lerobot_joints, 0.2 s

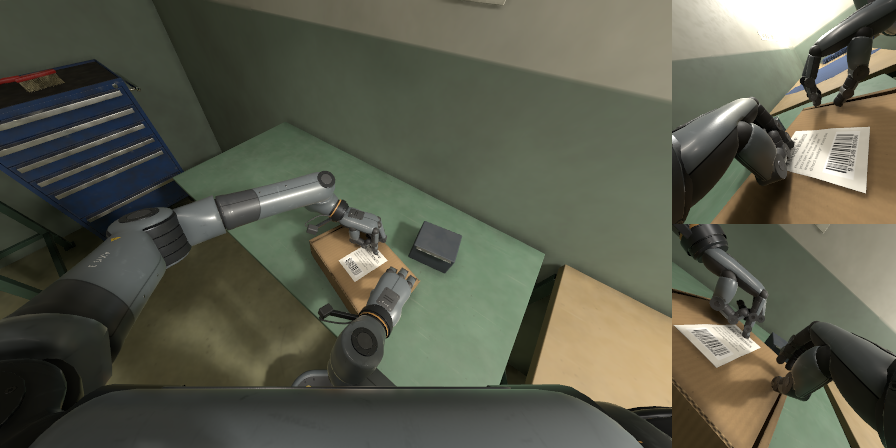R joints -23 19 -58 123 -76 -90 87, 345 -133 108, 41 -29 -87, 68 -54 50, 20, tips 17 29 123, 25 66 125, 6 65 124, -14 66 121. L joints 59 33 -68 83 131 -53 -71, 461 -109 95, -27 -40 -88, 21 86 -46, 0, tips 24 -44 81, 24 -50 125, 6 -44 75, -13 -40 67. Torso joints 692. Base. Head 0 52. Camera 124 1 640, 62 0 -79, 0 -100 0
{"right_j1.pos": -23.5, "right_j2.pos": 18.8, "right_j3.pos": -57.7, "right_j4.pos": 122.8, "right_j5.pos": -75.7, "right_j6.pos": -90.5, "right_j7.pos": 87.1, "right_grip.pos": 21, "right_thumb_x.pos": 16.9, "right_thumb_y.pos": 28.8, "right_thumb_z.pos": 123.4, "right_index_x.pos": 25.2, "right_index_y.pos": 65.9, "right_index_z.pos": 124.7, "right_middle_x.pos": 5.6, "right_middle_y.pos": 65.4, "right_middle_z.pos": 124.0, "right_ring_x.pos": -14.3, "right_ring_y.pos": 66.3, "right_ring_z.pos": 121.0, "left_j1.pos": 58.7, "left_j2.pos": 32.6, "left_j3.pos": -68.4, "left_j4.pos": 82.9, "left_j5.pos": 131.4, "left_j6.pos": -52.9, "left_j7.pos": -70.7, "left_grip.pos": 0, "left_thumb_x.pos": 24.0, "left_thumb_y.pos": -43.7, "left_thumb_z.pos": 80.6, "left_index_x.pos": 23.7, "left_index_y.pos": -50.0, "left_index_z.pos": 124.7, "left_middle_x.pos": 5.6, "left_middle_y.pos": -44.0, "left_middle_z.pos": 75.0, "left_ring_x.pos": -13.1, "left_ring_y.pos": -40.2, "left_ring_z.pos": 67.1, "t1.pos": 692.4, "forward.pos": 0.0, "left.pos": 0.0, "turn_left.pos": 0.0, "pan.pos": 0.0, "tilt.pos": 52.1}

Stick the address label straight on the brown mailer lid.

{"right_j1.pos": -23.3, "right_j2.pos": 18.8, "right_j3.pos": -57.5, "right_j4.pos": 122.3, "right_j5.pos": -75.5, "right_j6.pos": -90.3, "right_j7.pos": 87.3, "right_grip.pos": 26, "right_thumb_x.pos": 16.8, "right_thumb_y.pos": 23.9, "right_thumb_z.pos": 124.3, "right_index_x.pos": 25.7, "right_index_y.pos": 66.1, "right_index_z.pos": 124.8, "right_middle_x.pos": 5.6, "right_middle_y.pos": 65.5, "right_middle_z.pos": 124.0, "right_ring_x.pos": -14.5, "right_ring_y.pos": 66.4, "right_ring_z.pos": 120.9, "left_j1.pos": 58.1, "left_j2.pos": 33.6, "left_j3.pos": -68.6, "left_j4.pos": 84.2, "left_j5.pos": 131.2, "left_j6.pos": -52.6, "left_j7.pos": -70.7, "left_grip.pos": 0, "left_thumb_x.pos": 24.0, "left_thumb_y.pos": -44.0, "left_thumb_z.pos": 80.2, "left_index_x.pos": 23.7, "left_index_y.pos": -53.2, "left_index_z.pos": 125.4, "left_middle_x.pos": 5.6, "left_middle_y.pos": -44.0, "left_middle_z.pos": 74.9, "left_ring_x.pos": -13.0, "left_ring_y.pos": -40.2, "left_ring_z.pos": 67.0, "t1.pos": 691.9, "forward.pos": 0.0, "left.pos": 0.0, "turn_left.pos": 0.0, "pan.pos": 0.1, "tilt.pos": 52.1}
